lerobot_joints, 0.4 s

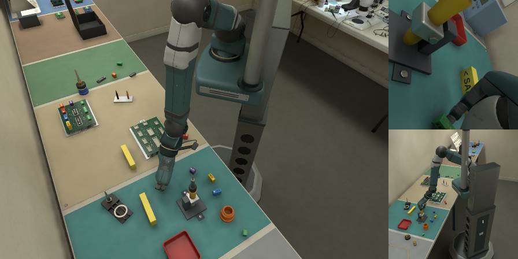R joints -78 53 117 -29 -23, 170 500 18, 25 2 -97, -10 100 0, 2, tips 16 34 124, 16 58 126, 6 44 66. Torso joints 756. Base. Camera -64 917 849, 18 -64 -75, -96 -28 1
{"j1.pos": -77.5, "j2.pos": 52.6, "j3.pos": 117.0, "j4.pos": -28.9, "j5.pos": -23.0, "grip.pos": 2, "thumb_x.pos": 15.7, "thumb_y.pos": 34.2, "thumb_z.pos": 124.4, "index_x.pos": 16.2, "index_y.pos": 58.0, "index_z.pos": 125.9, "middle_x.pos": 6.5, "middle_y.pos": 43.9, "middle_z.pos": 66.4, "t1.pos": 756.2, "forward.pos": 0.0, "left.pos": 0.0, "turn_left.pos": 0.0}

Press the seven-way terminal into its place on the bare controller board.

{"j1.pos": -77.6, "j2.pos": 52.7, "j3.pos": 117.0, "j4.pos": -28.9, "j5.pos": -22.8, "grip.pos": 4, "thumb_x.pos": 15.6, "thumb_y.pos": 32.0, "thumb_z.pos": 124.5, "index_x.pos": 15.9, "index_y.pos": 60.3, "index_z.pos": 126.2, "middle_x.pos": 6.4, "middle_y.pos": 43.9, "middle_z.pos": 66.2, "t1.pos": 756.2, "forward.pos": 0.0, "left.pos": 0.0, "turn_left.pos": 0.0}
